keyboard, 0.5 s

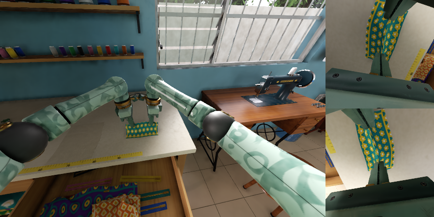R -62 390 432, -12 99 -2, -19 -1 98, 2. L -158 389 413, 12 99 2, 20 0 -98, 2. Base. Head -10 35. Camera 587, 0 57 82, 100 0 0

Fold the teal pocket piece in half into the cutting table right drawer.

R> d10 r31 s15 x2 L> d9 r30 s15 x1
